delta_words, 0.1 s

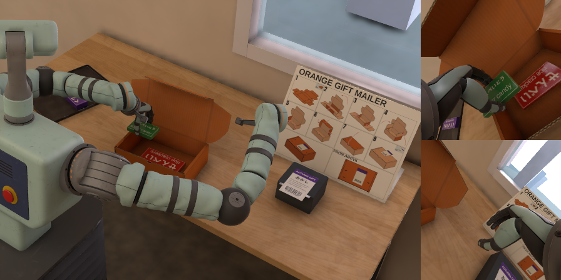R 211 1138 1351, -14 98 11, 28 -7 96, 35, tips 12 16 104, 17 63 105, 3 63 106. L -136 1201 1446, -1 100 0, -46 0 -89, 49, tips 12 -7 105, 17 -68 105, 4 -69 105. Base. Camera 1323, 4 65 76, 100 -6 0

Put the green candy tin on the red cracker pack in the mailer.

R right 0 tipaway 0 open 1t500500500i500500500m500500500 L right 45 down 5 near 22 tipright 1 close 15t503464491i499525494m501512498 B500500500
